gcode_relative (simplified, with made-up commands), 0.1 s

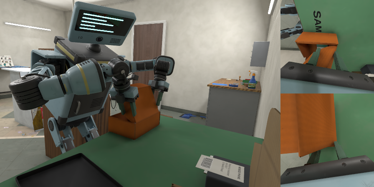R 486 -125 120, -2 37 -93, 98 18 5, 45. L 476 104 120, 1 -38 -93, 99 -12 6, 45. Base. Camera 962 -710 358, -57 80 -20, 81 59 4

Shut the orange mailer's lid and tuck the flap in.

T1 G91 G1 X6.5 Y1.8 Z0.0 A0.0 B0.0 C0.0 S44.4
T2 G91 G1 X5.7 Y-1.1 Z0.2 A-0.4 B0.1 C0.5 S44.3
